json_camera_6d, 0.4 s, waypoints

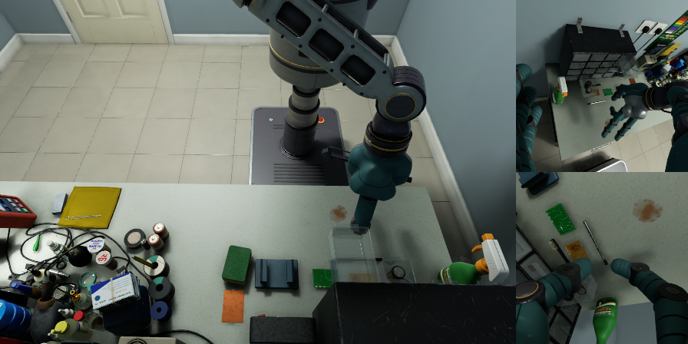R 265 115 779, 4 72 69, 43 -64 64, 28, tips 0 -29 232, 37 165 206, 0 26 235, -37 160 210. L 536 -152 472, -48 87 11, -87 -46 -15, 202, tips 0 120 232, 37 -117 234, 0 -117 234, -37 -117 234. Camera 1628, -1 -57 -82
{"right": {"position": [0.265, 0.115, 0.779], "rotation": [-0.901, -0.270, 0.339, 0.431, -0.637, 0.639], "gripper": 0.028, "thumb": [0.000, -0.029, 0.232], "index": [0.037, 0.165, 0.206], "middle": [0.000, 0.026, 0.235], "ring": [-0.037, 0.160, 0.210]}, "left": {"position": [0.536, -0.152, 0.472], "rotation": [0.084, 0.169, -0.982, -0.873, -0.462, -0.155], "gripper": 0.202, "thumb": [0.000, 0.120, 0.232], "index": [0.037, -0.117, 0.234], "middle": [0.000, -0.117, 0.234], "ring": [-0.037, -0.117, 0.234]}}

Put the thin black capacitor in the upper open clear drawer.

{"right": {"position": [0.120, 0.101, 0.795], "rotation": [-0.985, -0.172, -0.023, 0.109, -0.720, 0.685], "gripper": 0.027, "thumb": [0.000, -0.029, 0.232], "index": [0.037, 0.165, 0.206], "middle": [0.000, 0.026, 0.234], "ring": [-0.037, 0.164, 0.206]}, "left": {"position": [0.536, -0.153, 0.472], "rotation": [0.083, 0.169, -0.982, -0.875, -0.460, -0.153], "gripper": 0.202, "thumb": [0.000, 0.120, 0.232], "index": [0.037, -0.117, 0.234], "middle": [0.000, -0.117, 0.234], "ring": [-0.037, -0.117, 0.234]}}
